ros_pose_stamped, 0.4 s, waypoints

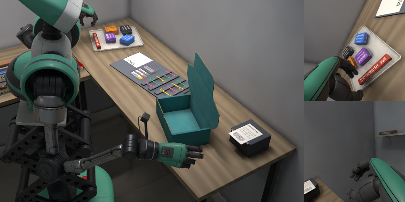R 516 -434 194, 74 35 -58, 63 -66 40, 24, tips 15 27 124, 24 66 125, 6 66 125, -10 41 66, -21 39 59. L 159 726 124, -10 27 -96, -99 -13 7, 37, tips 15 -21 125, 23 -73 125, 6 -73 125, -10 -40 66, -21 -39 60. Base. Camera 250 -1339 1120, 11 79 -61, 99 -13 0
right_pose: {position: {x: 0.5160, y: -0.4342, z: 0.1940}, orientation: {x: 0.788, y: 0.411, z: 0.458, w: 0.016}}
right_gripper: {position: 0.0241}
right_thumb: {thumb_x: 0.0147, thumb_y: 0.0271, thumb_z: 0.1241}
right_index: {index_x: 0.0239, index_y: 0.0663, index_z: 0.1253}
right_middle: {middle_x: 0.0060, middle_y: 0.0661, middle_z: 0.1252}
right_ring: {ring_x: -0.0097, ring_y: 0.0406, ring_z: 0.0661}
right_little: {little_x: -0.0215, little_y: 0.0391, little_z: 0.0595}
left_pose: {position: {x: 0.1587, y: 0.7256, z: 0.1236}, orientation: {x: -0.741, y: 0.655, z: 0.131, w: 0.068}}
left_gripper: {position: 0.0373}
left_thumb: {thumb_x: 0.0153, thumb_y: -0.0205, thumb_z: 0.1246}
left_index: {index_x: 0.0233, index_y: -0.0729, index_z: 0.1255}
left_middle: {middle_x: 0.0061, middle_y: -0.0728, middle_z: 0.1250}
left_ring: {ring_x: -0.0097, ring_y: -0.0401, ring_z: 0.0661}
left_little: {little_x: -0.0214, little_y: -0.0389, little_z: 0.0597}
base: {forward: 0.0000, left: 0.0000, turn_left: 0.000}

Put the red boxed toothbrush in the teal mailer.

right_pose: {position: {x: 0.5162, y: -0.4339, z: 0.1943}, orientation: {x: 0.788, y: 0.411, z: 0.459, w: 0.015}}
right_gripper: {position: 0.0243}
right_thumb: {thumb_x: 0.0146, thumb_y: 0.0271, thumb_z: 0.1249}
right_index: {index_x: 0.0241, index_y: 0.0666, index_z: 0.1256}
right_middle: {middle_x: 0.0060, middle_y: 0.0662, middle_z: 0.1253}
right_ring: {ring_x: -0.0098, ring_y: 0.0401, ring_z: 0.0660}
right_little: {little_x: -0.0207, little_y: 0.0391, little_z: 0.0595}
left_pose: {position: {x: 0.2032, y: 0.7176, z: 0.0969}, orientation: {x: -0.744, y: 0.654, z: 0.125, w: 0.052}}
left_gripper: {position: 0.0379}
left_thumb: {thumb_x: 0.0151, thumb_y: -0.0197, thumb_z: 0.1239}
left_index: {index_x: 0.0236, index_y: -0.0726, index_z: 0.1252}
left_middle: {middle_x: 0.0068, middle_y: -0.0729, middle_z: 0.1251}
left_ring: {ring_x: -0.0098, ring_y: -0.0403, ring_z: 0.0659}
left_little: {little_x: -0.0207, little_y: -0.0384, little_z: 0.0602}
base: {forward: -0.0001, left: -0.0003, turn_left: 0.000}
